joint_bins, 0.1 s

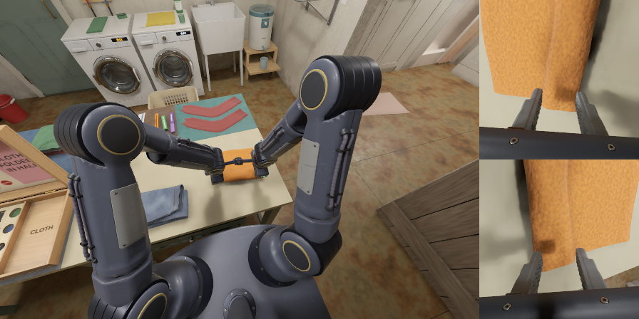R joints -19 34 -21 129 -87 10 -1, 411 -205 885, 31 -3 -95, 95 -9 31, 42. L joints -34 52 1 110 -65 29 -4, 431 -33 884, 31 -3 -95, -94 9 -31, 42. Torso joints 554. Base. Head -16 56. Camera 41 -21 1556, 54 -16 -83, -28 -96 0

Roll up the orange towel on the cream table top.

129 128 128 132 95 128 163 97 123 128 124 131 122 124 136 96 128 128 128 128 128 128
